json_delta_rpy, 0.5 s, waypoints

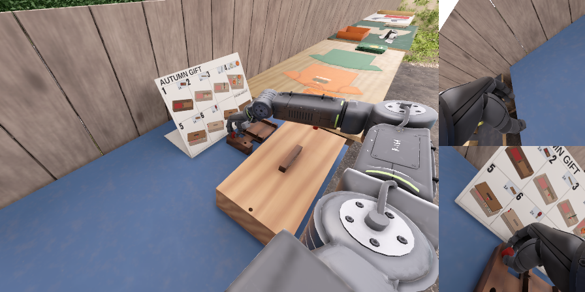R 497 -455 57, 5 0 -100, 100 6 5, 10, tips 13 30 103, 20 53 105, 5 51 104, -8 34 48, -18 35 43. L 282 457 192, 0 0 -100, -92 -40 0, 44, tips 13 -11 105, 17 -67 105, 3 -68 105, -11 -68 102, -24 -70 92. Base. Head -40 43. Camera 114 -54 504, 56 -47 -68, -64 -76 0

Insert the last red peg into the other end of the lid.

{"right": {"position": {"x": -0.7, "y": 0.0, "z": 8.9}, "rotation": {"roll": -0.4, "pitch": 0.1, "yaw": 0.0}, "grip": 0.00, "thumb": {"thumb_x": 1.8, "thumb_y": 16.0, "thumb_z": -6.4}, "index": {"index_x": -1.8, "index_y": -9.8, "index_z": -3.1}, "middle": {"middle_x": -0.2, "middle_y": -7.3, "middle_z": -3.3}, "ring": {"ring_x": 0.0, "ring_y": 0.1, "ring_z": -0.3}, "little": {"little_x": 0.6, "little_y": -0.8, "little_z": 0.5}}, "left": {"position": {"x": -0.8, "y": -0.2, "z": 0.3}, "rotation": {"roll": 0.0, "pitch": -0.4, "yaw": -0.3}, "thumb": {"thumb_x": 0.1, "thumb_y": 0.2, "thumb_z": 0.0}, "index": {"index_x": 0.0, "index_y": 0.2, "index_z": 0.0}, "middle": {"middle_x": 0.0, "middle_y": 0.3, "middle_z": 0.0}, "ring": {"ring_x": 0.0, "ring_y": -0.2, "ring_z": 0.0}, "little": {"little_x": 0.1, "little_y": 0.0, "little_z": 0.0}}, "base": {"forward": -0.1, "left": -0.1, "turn_left": 0.0}, "head": {"pan": 0.4, "tilt": 0.1}}
